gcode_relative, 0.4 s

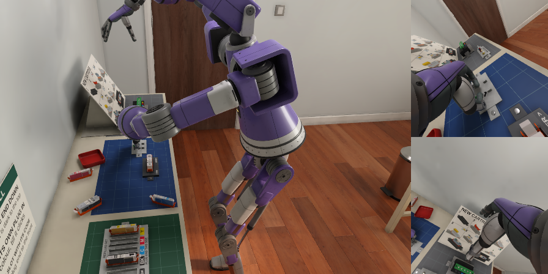R 480 -369 428, 0 0 -100, 100 0 0, 96, tips 15 -12 123, 21 106 124, 4 106 125, -13 107 122. L 432 -155 27, -1 -7 -100, 6 100 -7, 7, tips 17 -31 106, 18 -63 108, 6 -44 74, -10 -41 66. Base. Camera 360 1001 773, -16 -84 -52, -98 17 4

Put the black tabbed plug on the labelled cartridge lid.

T2 G91 G1 X-0.1 Y-2.6 Z-8.5 A0.0 B-0.3 C-9.3 S7.5
